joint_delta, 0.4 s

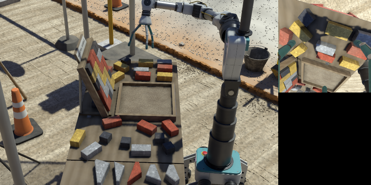R joints 63 66 -54 73 -79 92 14, 559 -382 1023, 5 42 -90, -99 17 2, 175, tips 0 -96 200, 83 48 200, -83 48 200. Torso joints 408. Base. Camera 312 1934 2288, 10 -81 -58, -99 -12 0

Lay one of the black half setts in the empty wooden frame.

R654404330369449506162500 T499
